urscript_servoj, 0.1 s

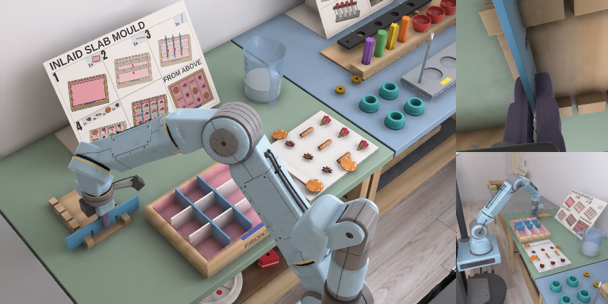R joints -4 39 31 89 -41 68 -67, 568 227 816, 0 1 -100, 100 0 0, 3. Torso joints 339. Base. Camera -341 642 2014, 53 -46 -71, -65 -76 0
servoj([-0.0781, 0.6742, 0.5403, 1.5550, -0.7105, 1.1894, -1.1733])
rq_move(244)
set_torso([0.339])
set_base([0.000, 0.000, 0.0000])

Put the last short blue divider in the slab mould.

servoj([-0.0766, 0.6625, 0.5433, 1.5452, -0.7098, 1.2127, -1.1874])
rq_move(255)
